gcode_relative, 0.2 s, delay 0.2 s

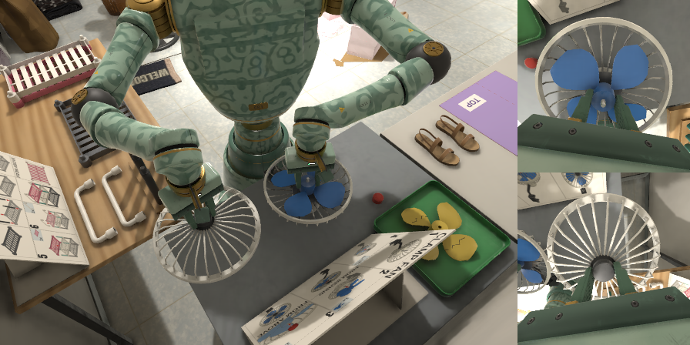R 563 -168 248, 0 0 -100, 50 -87 0, 36. L 442 90 143, -1 1 -100, -4 -100 0, 38. Base. Camera 948 -54 875, -61 3 -79, 13 99 -7

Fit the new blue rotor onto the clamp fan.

T1 G91 G1 X0.0 Y0.0 Z0.0 A0.0 B0.0 C0.0 S26.4
T2 G91 G1 X0.0 Y0.0 Z0.0 A0.0 B0.0 C0.0 S57.5
